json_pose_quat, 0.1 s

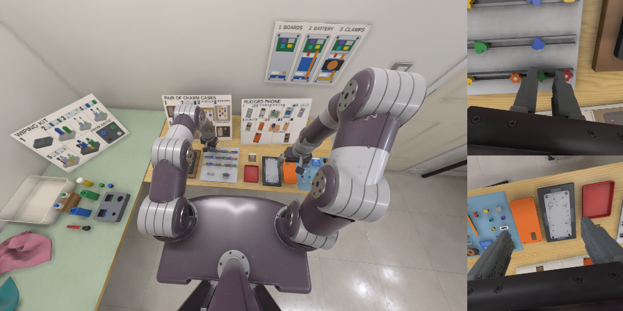R 336 -242 1050, 0 0 -100, 0 100 0, 94. L 523 178 850, 0 0 -100, 25 97 0, 23. Base. Camera 9 3 1709, 48 3 -88, 6 -100 0
{"right": {"position": [0.336, -0.242, 1.050], "rotation": [0.001, 0.000, -1.000, 0.000], "gripper": 0.094}, "left": {"position": [0.523, 0.178, 0.850], "rotation": [0.000, -0.127, -0.992, -0.002], "gripper": 0.023}, "base": [0.000, 0.000, 0.000]}

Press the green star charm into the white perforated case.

{"left": {"position": [0.526, 0.173, 0.845], "rotation": [-0.003, -0.129, -0.992, 0.000]}}
